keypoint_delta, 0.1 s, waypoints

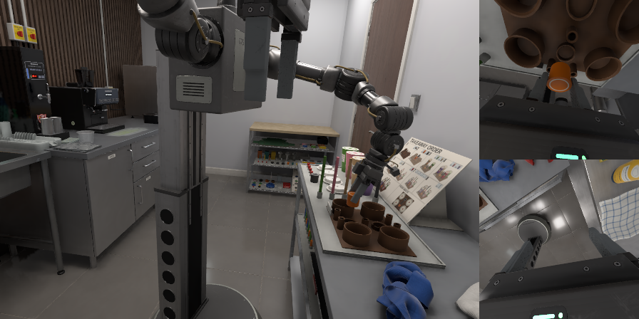R 39 2 322, 0 100 0, -40 0 -92, 110. L 408 346 832, -34 94 5, -17 0 -99, 41. Base. Camera 463, 1 27 96, 100 -5 0

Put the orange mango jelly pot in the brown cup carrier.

R500501499500499499500499499 L500542490502500510498500490 B500500501
